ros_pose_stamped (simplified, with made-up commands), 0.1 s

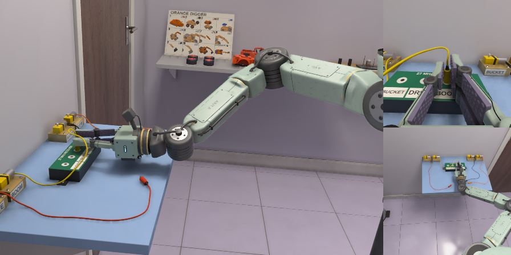R 939 -44 59, 100 0 -6, 0 -100 4, 10. Camera 620 813 459, 5 -93 -37, -100 -8 6
pose: {position: {x: 0.9390, y: -0.0444, z: 0.0591}, orientation: {x: 0.729, y: 0.014, z: 0.684, w: 0.012}}
gripper: {position: 0.0102}

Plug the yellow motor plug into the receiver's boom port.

pose: {position: {x: 0.9383, y: -0.0433, z: 0.0591}, orientation: {x: 0.728, y: 0.012, z: 0.686, w: 0.010}}
gripper: {position: 0.0239}
